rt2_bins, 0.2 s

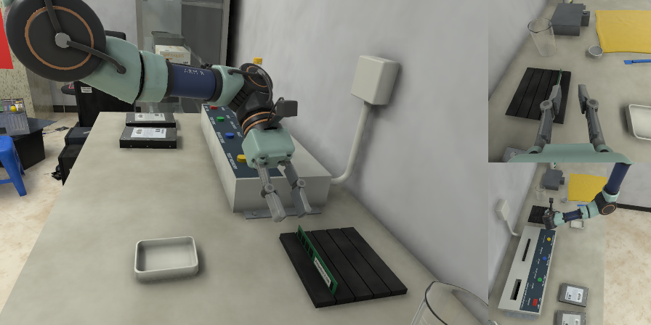R 309 116 915, 56 -60 -58, -73 -68 0, 30. Base. Camera 355 -296 1180, -26 86 -43, 94 33 9

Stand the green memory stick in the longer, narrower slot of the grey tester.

0 128 128 128 128 128 128 174 137 159 111
